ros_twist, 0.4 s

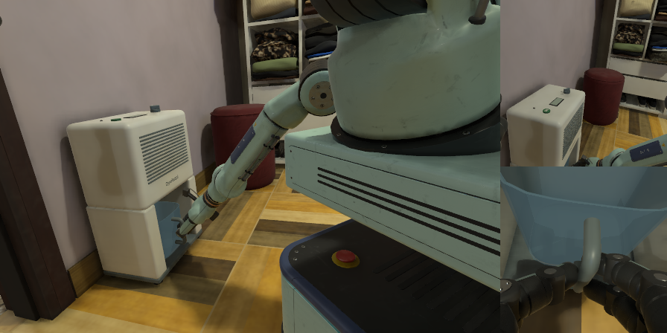R 711 302 115, 57 42 -70, 67 -73 12, 2, tips 0 -16 176, 15 7 178, -15 11 177. L 356 498 712, 88 -48 -7, -46 -87 16, 152, tips 0 92 177, 15 -91 178, -15 -91 178. Camera -120 468 579, 84 -44 -30, -48 -87 -7

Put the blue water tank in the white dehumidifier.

right_twist: {linear: {x: 0.008, y: 0.004, z: -0.003}, angular: {x: 0.00, y: 0.00, z: 0.00}}
right_gripper: {position: 0.000}
right_thumb: {thumb_x: 0.000, thumb_y: 0.000, thumb_z: 0.000}
right_index: {index_x: 0.000, index_y: 0.000, index_z: 0.000}
right_middle: {middle_x: 0.000, middle_y: 0.000, middle_z: 0.000}
left_twist: {linear: {x: 0.000, y: 0.000, z: 0.000}, angular: {x: 0.00, y: 0.00, z: 0.00}}
left_gripper: {position: 0.152}
left_thumb: {thumb_x: 0.000, thumb_y: 0.000, thumb_z: 0.000}
left_index: {index_x: 0.000, index_y: 0.000, index_z: 0.000}
left_middle: {middle_x: 0.000, middle_y: 0.000, middle_z: 0.000}
